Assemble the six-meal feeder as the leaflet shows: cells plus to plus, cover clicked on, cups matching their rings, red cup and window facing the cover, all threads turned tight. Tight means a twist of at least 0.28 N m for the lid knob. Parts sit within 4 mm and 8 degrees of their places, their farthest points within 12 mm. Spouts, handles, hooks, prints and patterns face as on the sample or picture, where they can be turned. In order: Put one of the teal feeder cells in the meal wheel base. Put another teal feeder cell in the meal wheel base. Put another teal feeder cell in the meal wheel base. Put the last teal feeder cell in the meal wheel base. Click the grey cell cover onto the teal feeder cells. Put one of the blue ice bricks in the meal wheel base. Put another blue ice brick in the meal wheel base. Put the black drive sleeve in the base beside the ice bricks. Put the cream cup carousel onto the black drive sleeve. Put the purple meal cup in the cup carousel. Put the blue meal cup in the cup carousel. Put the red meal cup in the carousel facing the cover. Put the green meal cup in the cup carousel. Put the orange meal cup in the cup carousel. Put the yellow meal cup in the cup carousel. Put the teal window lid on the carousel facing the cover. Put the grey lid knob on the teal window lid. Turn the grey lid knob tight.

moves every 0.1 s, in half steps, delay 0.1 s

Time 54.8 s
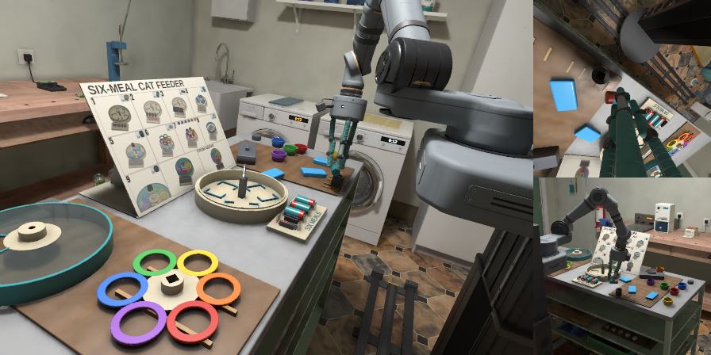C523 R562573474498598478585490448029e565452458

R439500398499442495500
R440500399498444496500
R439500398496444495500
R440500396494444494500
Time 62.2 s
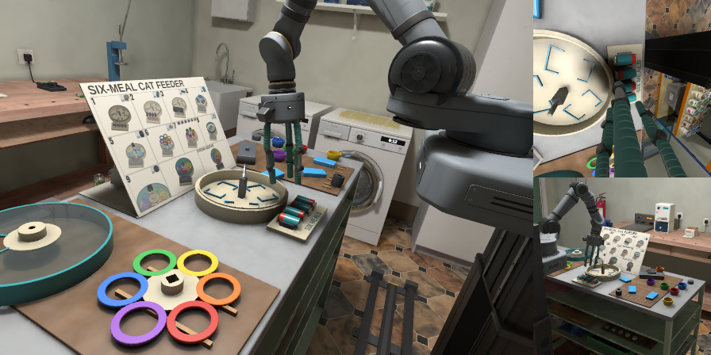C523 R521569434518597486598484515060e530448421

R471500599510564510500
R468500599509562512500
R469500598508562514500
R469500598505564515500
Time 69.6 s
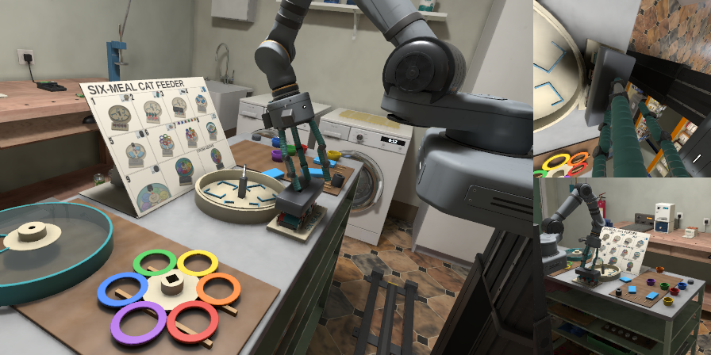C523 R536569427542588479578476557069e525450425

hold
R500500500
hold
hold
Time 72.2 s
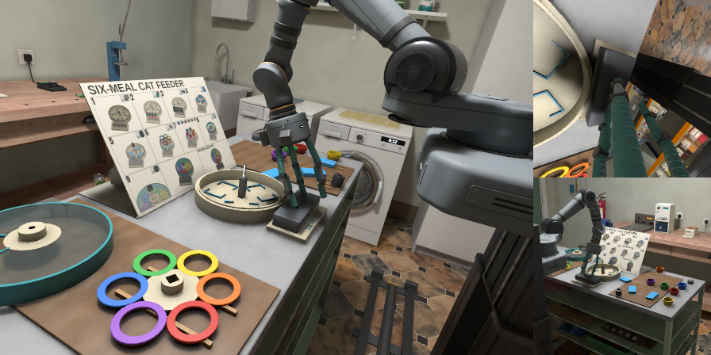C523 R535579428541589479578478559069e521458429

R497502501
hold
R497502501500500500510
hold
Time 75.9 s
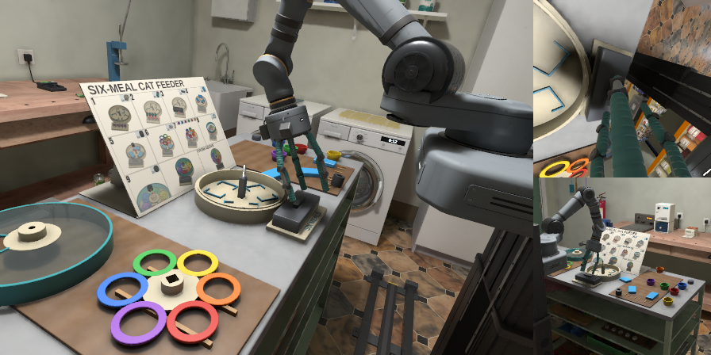C523 R535574428540589479578478558079e524453427

R529498598526550503500
R531514610528554504500
R533520611528556507500
R531520610527556509500
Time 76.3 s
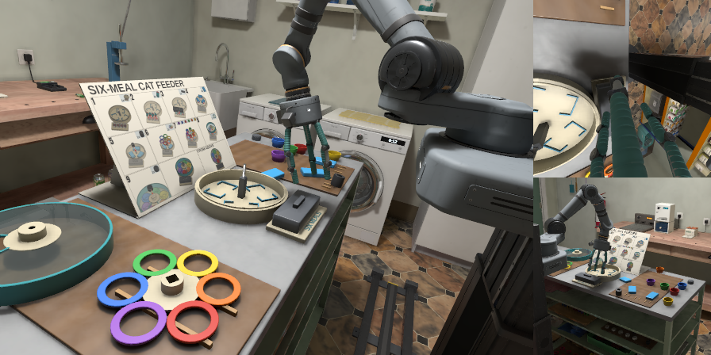C523 R541572448531594483594473523079e534451437

R533522611525558509500
R533522611523558508500
R532520613522560510500
R529520611520560514500
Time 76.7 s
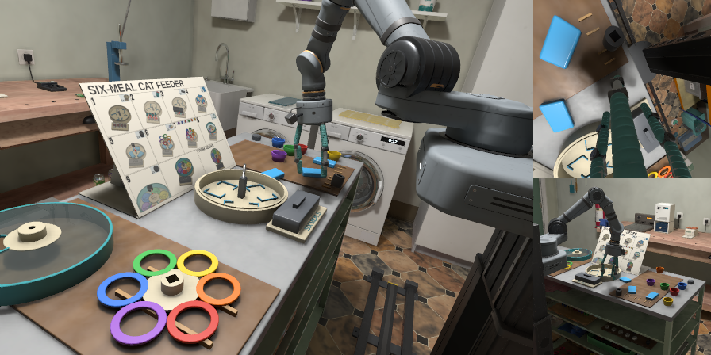C523 R548577472519598489595479476079e545454451

R531520610517560514500
R531520607515556513500
R524516590512548511500
R518512568510536510500
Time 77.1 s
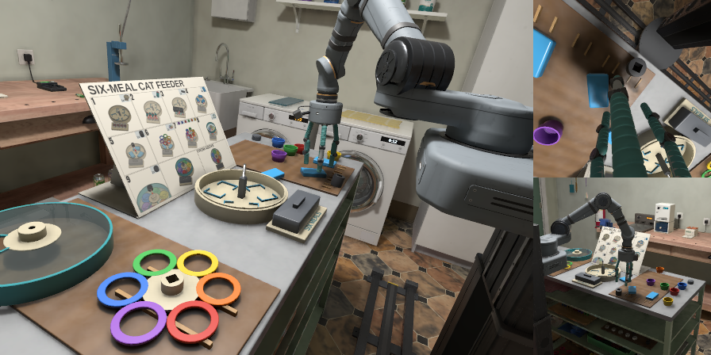C523 R555581496506600496575493434079e556460464

R510508543507524508500
R505504524504514505500
R502502513
hold
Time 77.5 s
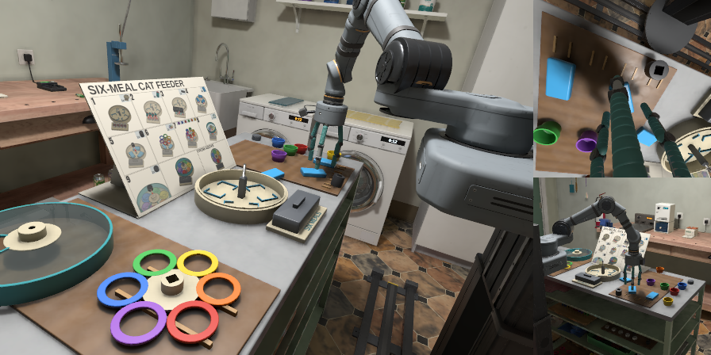C523 R558583507500600499560500420079e562464469

hold
hold
hold
R499512497
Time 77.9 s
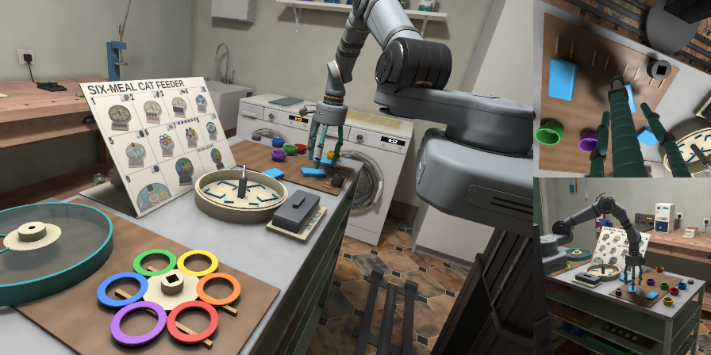C523 R559583507500600500560500420079e562464469

R501526494
R500530496
R500528500
R500522500
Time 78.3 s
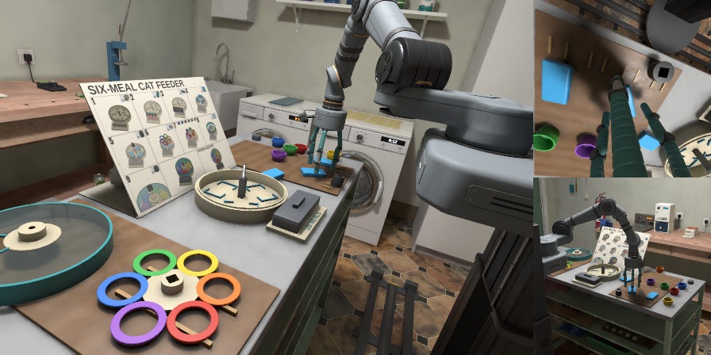C523 R559588507500600500560500420079e562467471

R502514501
hold
R500502500
hold
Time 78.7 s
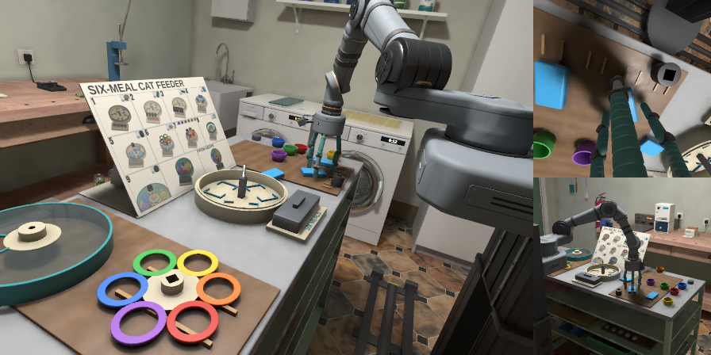C523 R559591507500600500560500420080e562469472

hold
hold
R500500500500500500473
hold
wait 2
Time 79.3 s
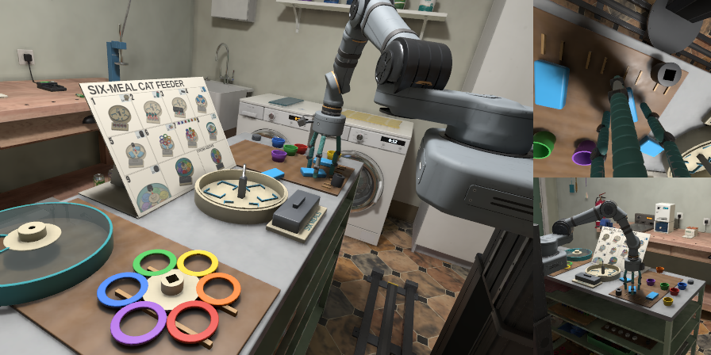C523 R559591507500600500560500420075e562469472

hold
hold
hold
hold
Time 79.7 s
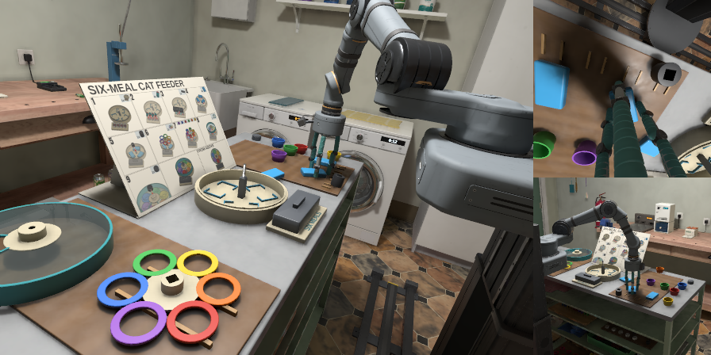C523 R559591507500600500560500420056e562469472

R500486500500500500494
R500464500
R494442490
R483424474
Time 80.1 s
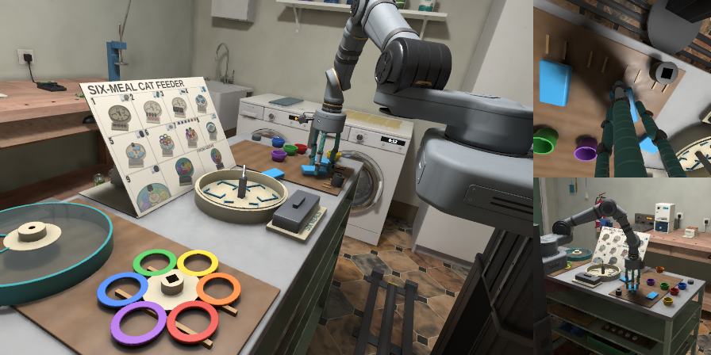C523 R559588507500600500560500420056e562467470

R463428451500502500500
R442450425
R432470410498502499500
R428476408
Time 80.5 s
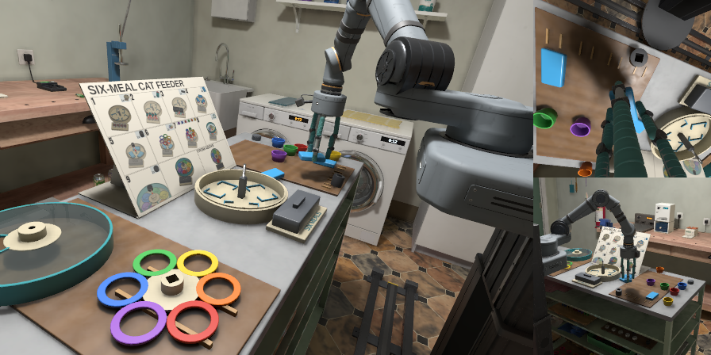C523 R551574497499600501559501419056e557454458

R430476409497502501500
R431476407
R431476407499502502500
R428476408
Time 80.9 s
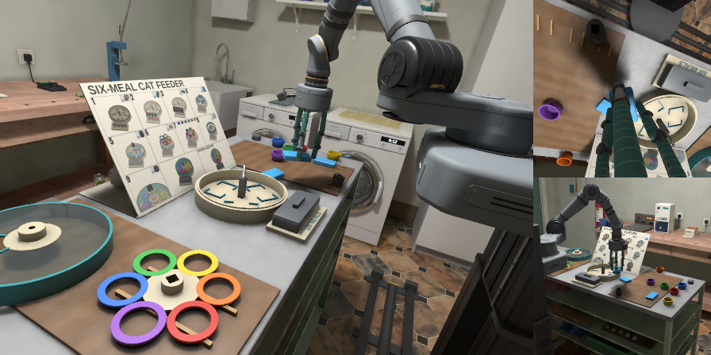C523 R535568476500600501558501419056e548447441

R428476408497502501500
R431478407
R430476409497502501500
R430476409499502502500
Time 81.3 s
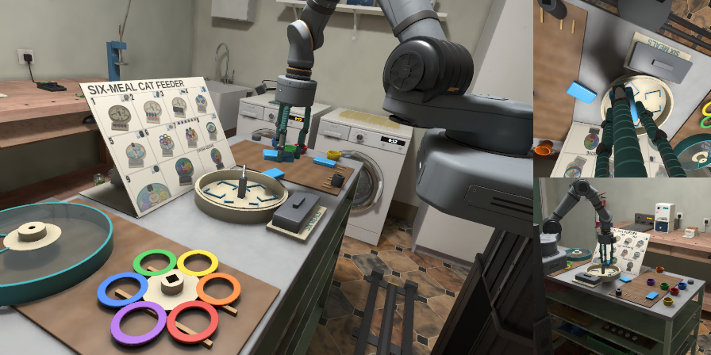C523 R520563456499600500557501418056e541443424

R430486409499502502500
R433504411e468512440
R448540431
R472582465499502502500
